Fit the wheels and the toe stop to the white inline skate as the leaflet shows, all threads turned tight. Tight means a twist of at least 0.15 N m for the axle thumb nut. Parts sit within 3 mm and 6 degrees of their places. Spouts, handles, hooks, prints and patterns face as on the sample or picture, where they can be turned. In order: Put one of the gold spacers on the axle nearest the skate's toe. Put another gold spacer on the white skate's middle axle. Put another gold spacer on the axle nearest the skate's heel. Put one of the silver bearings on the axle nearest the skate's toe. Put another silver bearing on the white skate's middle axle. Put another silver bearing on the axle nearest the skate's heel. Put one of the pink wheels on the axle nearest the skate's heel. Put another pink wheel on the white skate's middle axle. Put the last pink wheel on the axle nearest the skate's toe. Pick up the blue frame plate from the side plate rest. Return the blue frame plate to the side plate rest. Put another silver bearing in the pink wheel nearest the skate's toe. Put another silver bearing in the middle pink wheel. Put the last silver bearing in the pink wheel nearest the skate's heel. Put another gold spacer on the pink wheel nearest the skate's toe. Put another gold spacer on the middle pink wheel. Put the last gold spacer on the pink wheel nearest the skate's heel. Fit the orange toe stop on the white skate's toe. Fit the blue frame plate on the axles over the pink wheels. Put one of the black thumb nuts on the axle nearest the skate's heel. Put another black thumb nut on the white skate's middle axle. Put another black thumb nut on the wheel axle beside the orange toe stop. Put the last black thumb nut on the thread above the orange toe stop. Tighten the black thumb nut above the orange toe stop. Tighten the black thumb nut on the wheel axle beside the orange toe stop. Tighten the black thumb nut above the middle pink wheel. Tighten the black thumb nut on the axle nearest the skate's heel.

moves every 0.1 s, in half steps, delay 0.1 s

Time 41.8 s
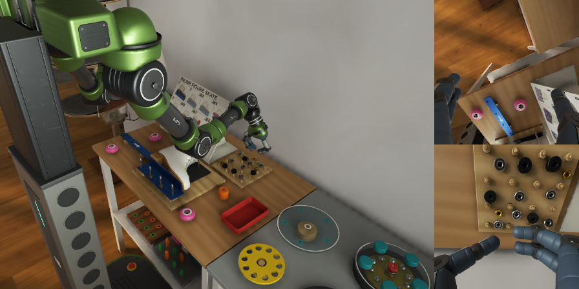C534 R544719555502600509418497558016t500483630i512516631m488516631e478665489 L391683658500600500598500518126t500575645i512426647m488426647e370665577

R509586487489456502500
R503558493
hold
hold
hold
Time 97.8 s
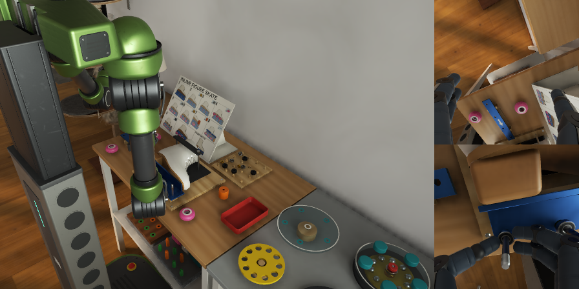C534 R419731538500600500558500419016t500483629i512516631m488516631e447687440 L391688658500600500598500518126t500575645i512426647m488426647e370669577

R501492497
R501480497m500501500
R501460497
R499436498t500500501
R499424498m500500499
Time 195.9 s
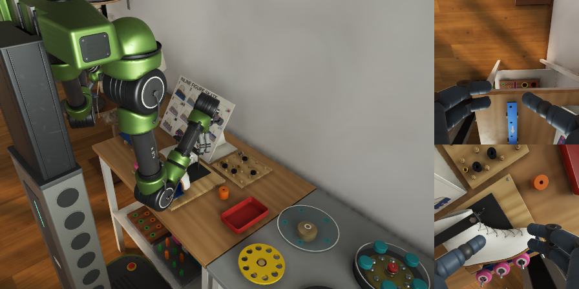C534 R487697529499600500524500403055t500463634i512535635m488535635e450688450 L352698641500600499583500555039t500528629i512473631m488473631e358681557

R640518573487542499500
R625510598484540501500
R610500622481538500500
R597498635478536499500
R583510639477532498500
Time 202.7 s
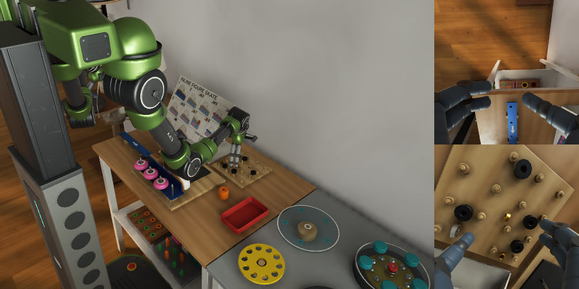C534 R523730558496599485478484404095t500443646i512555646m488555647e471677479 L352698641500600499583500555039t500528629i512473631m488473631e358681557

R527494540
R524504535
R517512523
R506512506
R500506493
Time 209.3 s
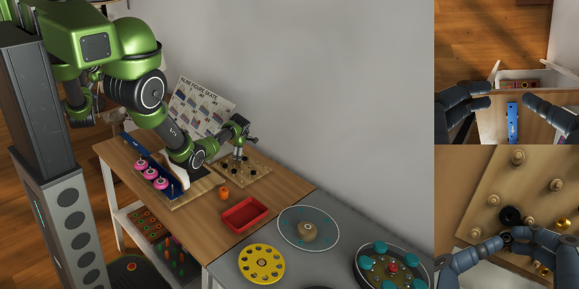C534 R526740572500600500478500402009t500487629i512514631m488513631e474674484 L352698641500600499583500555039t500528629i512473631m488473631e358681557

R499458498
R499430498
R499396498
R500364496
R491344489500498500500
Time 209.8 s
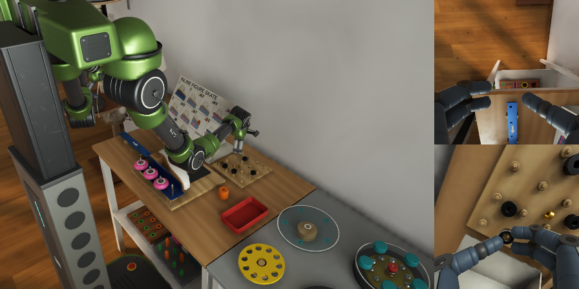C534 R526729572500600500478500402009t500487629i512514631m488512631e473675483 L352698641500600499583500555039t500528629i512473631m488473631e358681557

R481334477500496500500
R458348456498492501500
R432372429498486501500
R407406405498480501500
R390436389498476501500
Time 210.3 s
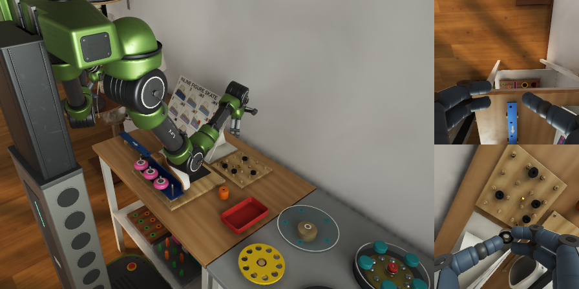C534 R519699565500600500483500401009t500487629i512514631m488512630e472676482 L352698641500600499583500555039t500528629i512473631m488473631e358681557

R379462382498472501500
R372478382498470501500
R367492385498468501500
R360502390498464501500
R356516399498460501500
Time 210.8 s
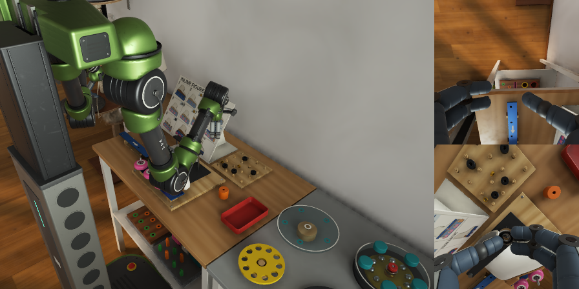C534 R495692543501600500502500400009t500487629i512514631m488512630e460684466 L352698641500600499583500555039t500528629i512473631m488473631e358681557

R353532408498458501500i500491495
R349546425499456503500
R347556440499454503500
R341558461499454503500
R336554480499456503500
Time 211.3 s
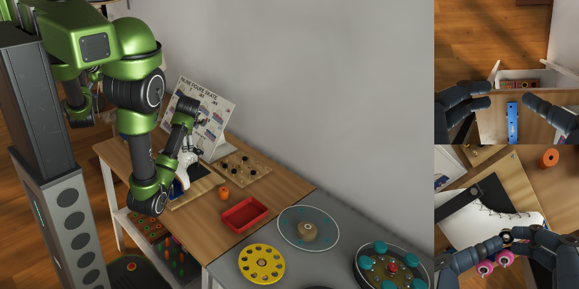C534 R465700528501600500531500405009t500487629i512514631m488512630e446688443 L352698641500600499583500555039t500528629i512473631m488473631e358681557

R334544503499462503500
R334532521501468502500
R335526538501472502500
R341526548501476502500
R366536546501482502500
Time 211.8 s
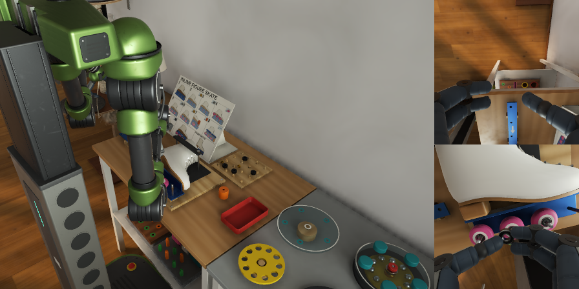C534 R430708531501600500554499416009t500487629i512514631m488512630e447688438 L352698641500600499583500555039t500528629i512473631m488473631e358681557

R405546533
R443544519501494502500
R474530507
hold
hold
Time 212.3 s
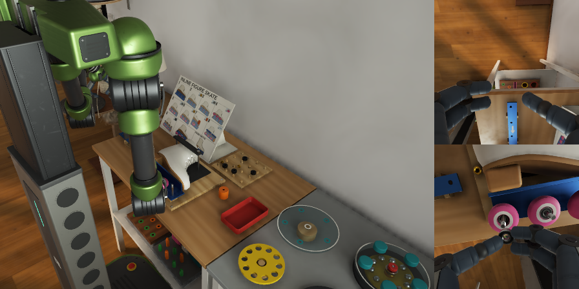C534 R417715536501600500559499419009t500487629i512514631m488512630e446688443 L352698641500600499583500555039t500528629i512473631m488473631e358681557

hold
hold
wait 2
R505506504
R511512510
R511516510
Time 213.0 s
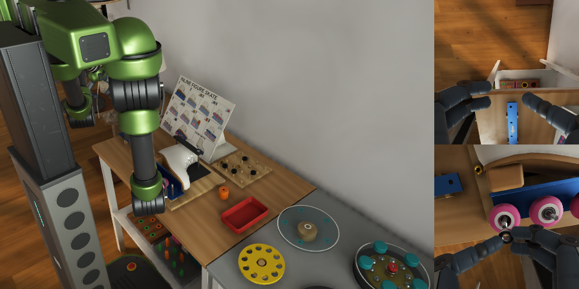C534 R418715537500600500559500419009t500487629i512514631m488511630e446688443 L352698641500600499583500555039t500528629i512473631m488473631e358681557

R506518506
R503522501
R501526497
R501530497
R501532497
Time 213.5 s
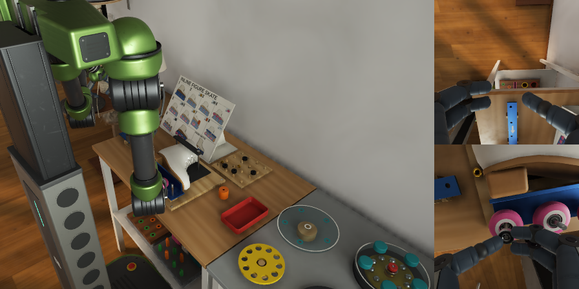C534 R419720538500600500559500419009t500487629i512514631m488511630e446688442 L352698641500600499583500555039t500528629i512473631m488473631e358681557

R501530497
R501524497
R501520497t500510494i500490494m500496498
R501514497
R501514497
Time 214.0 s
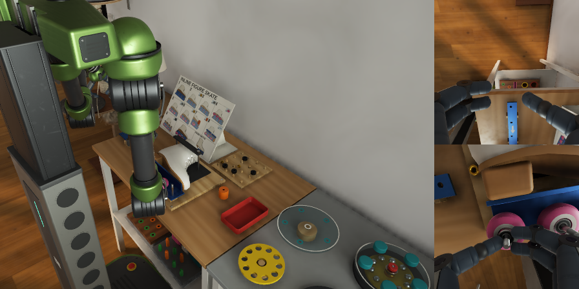C534 R419724538500600500559500419009t500487629i512514631m488512630e447688441 L352698641500600499583500555039t500528629i512473631m488473631e358681557

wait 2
R502506496t500506497i500492496m500496499
R502498496t500502499i500497499m500498500
R501490497t500499500i500501500m500501500
R500484500t500498500i500502500m500502500
R494482506t500498500i500503500m500503500
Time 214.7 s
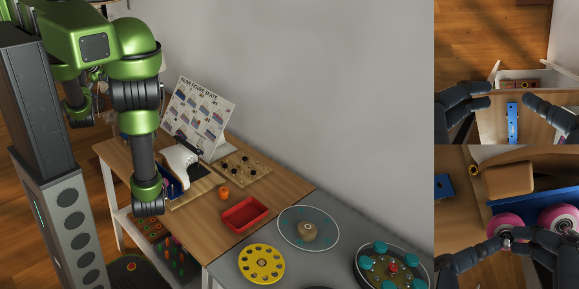C534 R419724538500600500559500419010t500487628i512515631m488513630e447688441 L352699641500600499583500555039t500528629i512473631m488473631e358681557

R488488515499500503500t500497500i500501500m500503500
R486500516t500497501
R488510515m500502500
R493520507
R497524502t500499501
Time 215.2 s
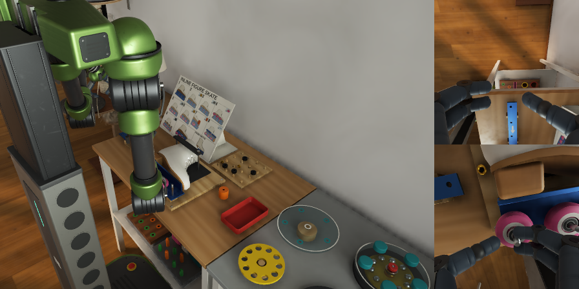C534 R417724541499600499559500419016t500483629i512516631m488516630e446688445 L352698641500600499583500555039t500528629i512473631m488473631e358681557

R499526498
R500530496
R501528497m500501502
R500516496i500502503
R501498497m500502504
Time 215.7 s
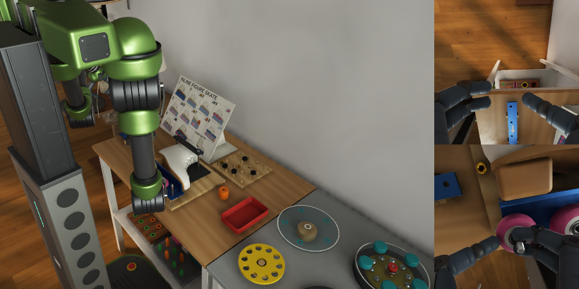C534 R417726541499600500559500419016t500482630i512515628m488515628e446688445 L352698641500600500583500555039t500528629i512473631m488473631e358681557

R501478497i500503505
R500452496m500503505
R502434492i500503503
R508436479i500501500m500500499
R513452468i500499499m500499498
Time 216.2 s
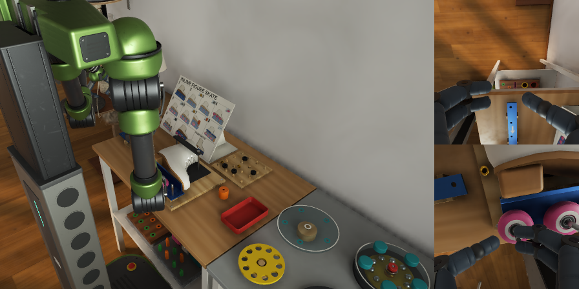C534 R417719541499600500559500419019t500482630i512518633m488518633e446688446 L352698641500600499583500555039t500528629i512473631m488473631e358681557

R511472469i500499498
hold
Ri500499499
hold
hold
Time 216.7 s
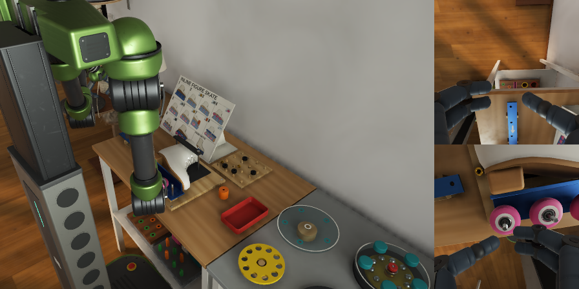C534 R418715537499600500559500419017t500482630i512517631m488517631e446688443 L352698641500600499583500555039t500528629i512473631m488473631e358681557

R502474499m500499500
R507446500
R525410503
R550392509
R592406518502498499500
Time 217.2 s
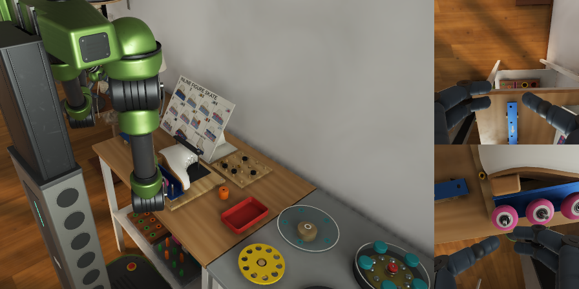C534 R421704538499600500559501419017t500482630i512517631m488516631e445688448 L352698641500600499583500555039t500528629i512473631m488473631e358681557

R626440525501496497500
R652474528
R663496527499496498500
R669506524499496498500
R672508522499494498500
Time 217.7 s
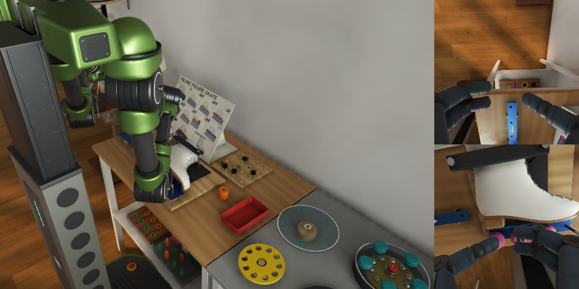C534 R446697543499600500560500420017t500482630i512517631m488516631e447687456 L352698641500600499583500555039t500528629i512473631m488473631e358681557

R672508518501494497500
R673508512501494497500
R671512509497496495500
R671516506494496494500
R671520506492496491500
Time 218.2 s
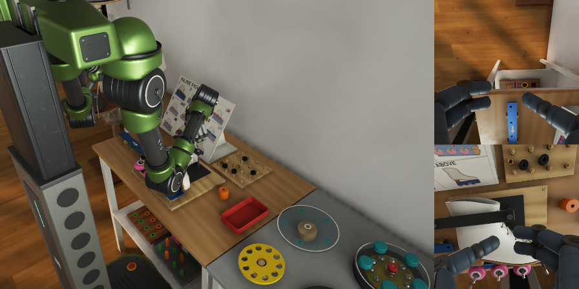C534 R481699547501600499563499423017t500482630i512517631m488516631e456685465 L352698641500600499583500555039t500528629i512473631m488473631e358681557

R670522504489496490500
R667530504487496487500
R662542502487496487500
R639572500487496487500
R610604499491498489500
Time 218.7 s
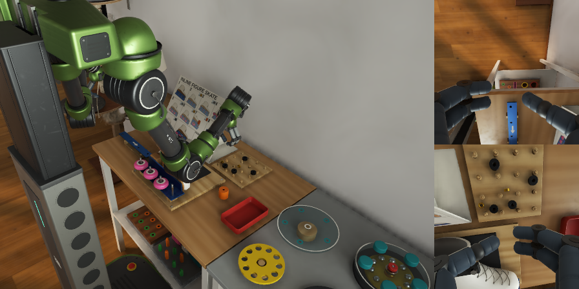C534 R515705548507599491565488425017t500482630i512517631m488516631e470679476 L352698641500600499583500555039t500528629i512473631m488473631e358681557

R572628498493498493500
R541634498
R519616497
R505592497
R501556497501500497500
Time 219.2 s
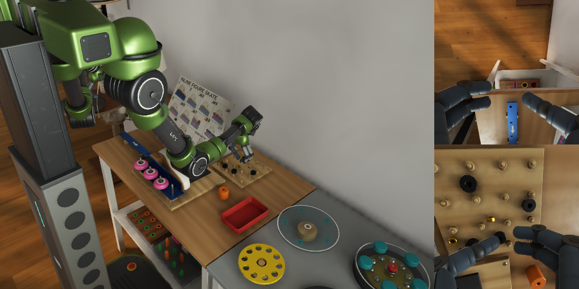C534 R527729548511599486565483426017t500482630i512517631m488516631e476676478 L352698641500600499583500555039t500528629i512473631m488473631e358681557

R498528497
hold
hold
hold
hold
R499506498499500498500
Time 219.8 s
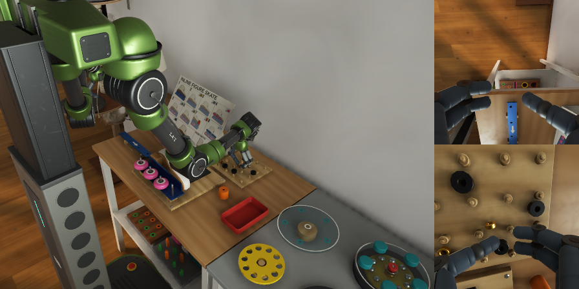C534 R527734548512598487565482426017t500482630i512517631m488516631e475677477 L352698641500600499583500555039t500528629i512473631m488473631e358681557

R500512500497500495500
R500518500494500494500
R502518499
R504512502496500498500
R508506505
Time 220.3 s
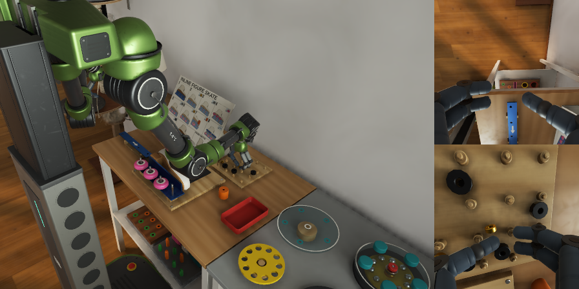C534 R527737548514598484565478427017t500482630i512517631m488516631e475676478 L352698641500600499583500555039t500528629i512473631m488473631e358681557

R511502510
R511500510
R510494508
R507486507503500501500
R501484513511500507500
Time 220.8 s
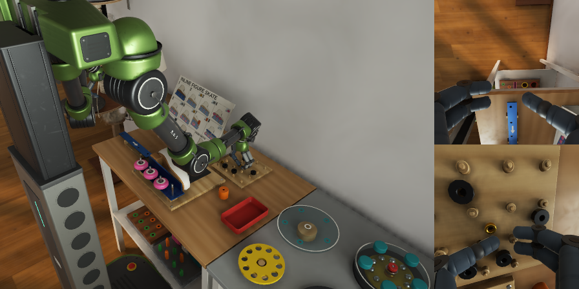C534 R529737551514598483565478427017t500482630i512517631m488516631e477675481 L352698641500600499583500555039t500528629i512473631m488473631e358681557

R497484521520500516500
R494488528527500523500
R492492529527500523500
R494494520521500518500
hold
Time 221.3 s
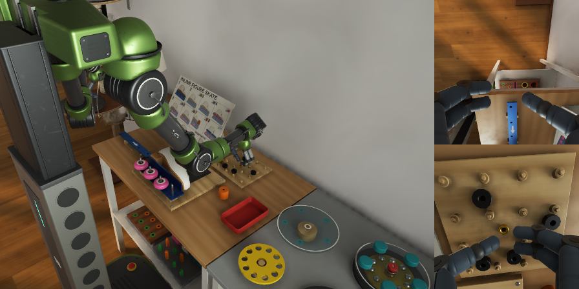C534 R528735556502600498566497425017t500482630i512517631m488516631e480674480 L352698641500600499583500555039t500528629i512473631m488473631e358681557

hold
hold
R499498498
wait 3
R499500498
hold
hold
R499514498501496502500
R500528496501492502500
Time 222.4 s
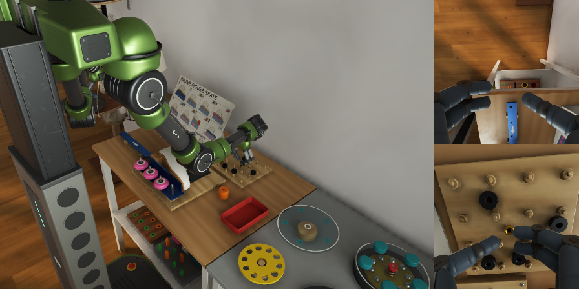C534 R528735557500600500566500425017t500482630i512517631m488516631e480673480 L352698641500600499583500555039t500528629i512473631m488473631e358681557

R500536496
R500532496
R500522496
hold
hold
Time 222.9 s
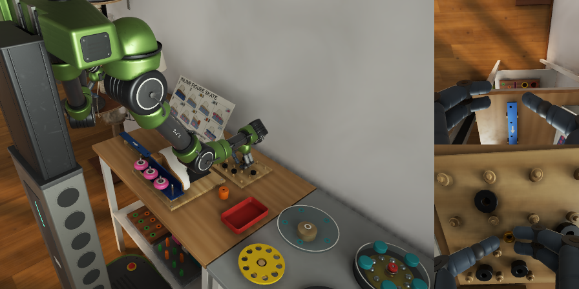C534 R527740557499600500569501427017t500482630i512517631m488516631e481673481 L352698641500600499583500555039t500528629i512473631m488473631e358681557

hold
hold
Rt500505500i500495500m500495500
hold
Rt500505500i500495500m500495500
Rt500505500i500495500m500495500
